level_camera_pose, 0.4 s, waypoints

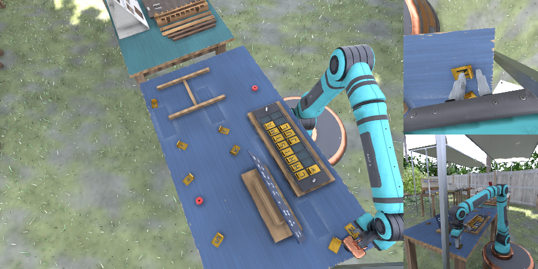R 487 1035 117, 0 100 0, 51 0 -86, 24. Base. Camera 1918, -9 87 49, 99 10 0
R622759279500600500551500414024 B500500500

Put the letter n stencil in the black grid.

R622762279
